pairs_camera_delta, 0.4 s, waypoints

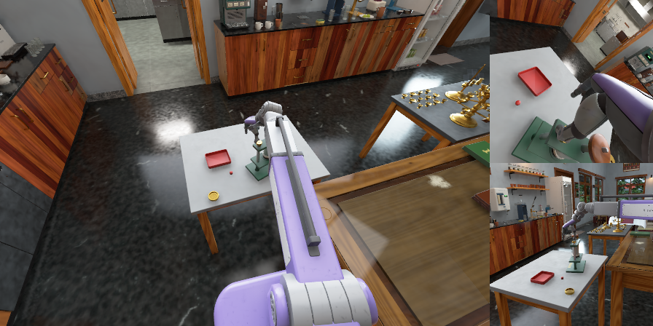R 29 -132 989, 0 65 76, -56 -62 54, 39, tips 15 7 122, 16 86 123, 6 36 87, -9 31 78, -18 32 70. Base. Head -12 49. Camera 920, 0 -66 -75

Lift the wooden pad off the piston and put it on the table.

position x=+95 y=-46 z=-13 rotation rx=-0.1 ry=-0.4 rz=+0.3 grip=+1 thumb thumb_x=+0 thumb_y=+0 thumb_z=+0 index index_x=+0 index_y=+0 index_z=+0 middle middle_x=+0 middle_y=+0 middle_z=+0 ring ring_x=+0 ring_y=+0 ring_z=-1 little little_x=+1 little_y=+0 little_z=+1 | base forward=+0 left=+0 turn_left=+0.0
